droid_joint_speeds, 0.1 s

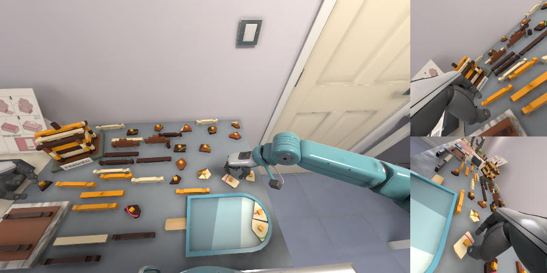R joints 55 55 -67 124 61 -55 4, 403 -137 71, -1 0 -100, 49 87 0, 18, tips 15 23 124, 15 70 126, 7 43 74. L joints 29 120 -56 121 76 -15 34, 361 510 152, 0 0 -100, -100 -8 0, 18, tips 15 -24 124, 16 -69 125, 6 -44 75. Torso joints 296. Base. Head -4 46. Camera 153 -5 552, 69 -5 -72, -7 -100 0

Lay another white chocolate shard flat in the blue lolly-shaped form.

[-0.09, -0.08, 0.01, -0.03, -0.31, -0.02, 0.30, 0.81, 0.000, 0.000, 0.000, 0.000, 0.000, 0.000, 0.000, 0.000, 0.000, 0.00, 0.00, 0.00, 0.00, 0.01, 0.01, -0.01, 0.82, 0.000, 0.000, 0.000, 0.000, 0.000, 0.000, 0.000, 0.000, 0.000, 0.000, 0.000, 0.000, 0.00, 0.00, 0.00]
